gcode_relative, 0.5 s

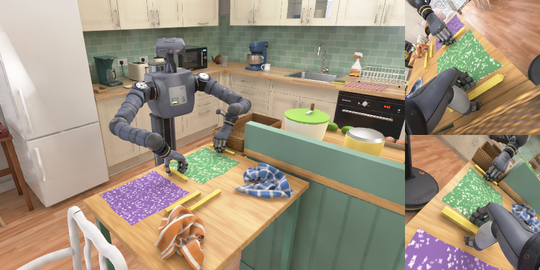R 573 -310 15, 0 0 -100, -11 99 0, 38, tips 15 21 124, 21 73 126, 4 73 125, -13 74 122, -28 76 109. L 520 22 17, -2 10 -99, -16 98 10, 38, tips 15 -20 124, 21 -73 125, 4 -74 125, -13 -74 122, -28 -75 110. Base. Camera 1550 -850 679, -74 54 -40, 59 81 -2

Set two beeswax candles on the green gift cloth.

T1 G91 G1 X0.0 Y0.0 Z0.0 A0.0 B0.0 C0.0 S13.5
T1 M100 (thumb) 0.1 11.1 1.0
T1 M100 (index) 0.7 -14.4 -0.1
T1 M100 (middle) -0.4 -12.3 -0.5
T1 M100 (ring) 0.0 -13.3 -0.2
T1 M100 (little) -0.1 -14.2 0.0
T2 G91 G1 X-0.4 Y-0.2 Z0.0 A0.0 B0.0 C0.0 S14.1
T2 M100 (thumb) 0.0 -12.4 -0.3
T2 M100 (index) 0.0 12.8 0.0
T2 M100 (middle) 0.0 11.1 0.0
T2 M100 (ring) 0.0 12.1 0.0
T2 M100 (little) -0.1 10.7 -0.1
